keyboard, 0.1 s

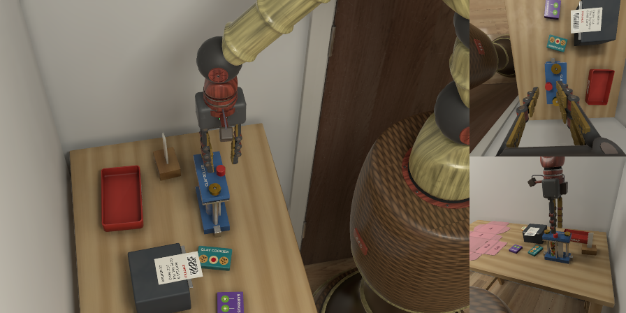R -21 1168 929, 0 100 0, -98 0 -19, 40. Camera 1359, 0 78 62, 100 0 0

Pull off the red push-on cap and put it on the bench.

> f8
